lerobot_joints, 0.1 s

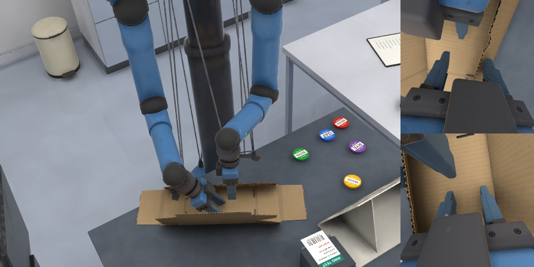R joints -16 6 86 35 -81 -76, 458 20 21, 2 59 -81, 100 -2 1, 45. L joints -25 1 107 -1 -105 -66, 412 63 67, 5 -1 -100, -100 2 -5, 60. Torso joints 703. Base. Camera 1524 112 1412, -72 -8 -69, -1 99 -11
{"right_j1.pos": -15.5, "right_j2.pos": 5.6, "right_j3.pos": 85.7, "right_j4.pos": 34.7, "right_j5.pos": -81.2, "right_j6.pos": -75.8, "right_grip.pos": 47, "left_j1.pos": -25.1, "left_j2.pos": 1.0, "left_j3.pos": 107.1, "left_j4.pos": -0.9, "left_j5.pos": -105.5, "left_j6.pos": -66.2, "left_grip.pos": 64, "t1.pos": 703.4, "forward.pos": 0.0, "left.pos": 0.0, "turn_left.pos": 0.0}

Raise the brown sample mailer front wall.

{"right_j1.pos": -15.9, "right_j2.pos": 5.8, "right_j3.pos": 83.7, "right_j4.pos": 34.1, "right_j5.pos": -80.2, "right_j6.pos": -76.4, "right_grip.pos": 48, "left_j1.pos": -23.6, "left_j2.pos": 3.3, "left_j3.pos": 100.9, "left_j4.pos": -1.1, "left_j5.pos": -101.5, "left_j6.pos": -67.6, "left_grip.pos": 63, "t1.pos": 702.5, "forward.pos": -0.1, "left.pos": 0.0, "turn_left.pos": 0.0}
